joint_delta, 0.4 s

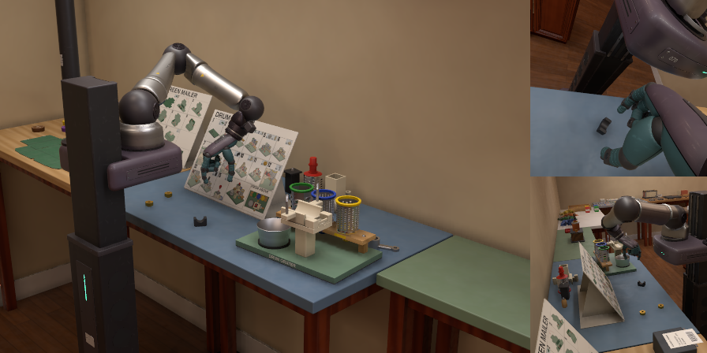R joints -32 75 -77 122 51 91 130, 252 -117 1038, -4 -6 -100, -87 50 0, 38, tips 15 10 124, 15 83 125, 6 44 74, -10 40 66, -21 39 60. Torso joints 849. Base. Camera -1103 -1708 1759, 66 68 -32, 71 -70 0

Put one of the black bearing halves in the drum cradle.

R458562635553652435557499t500500500i500500500m500500500r500500500l500500500 B500500500
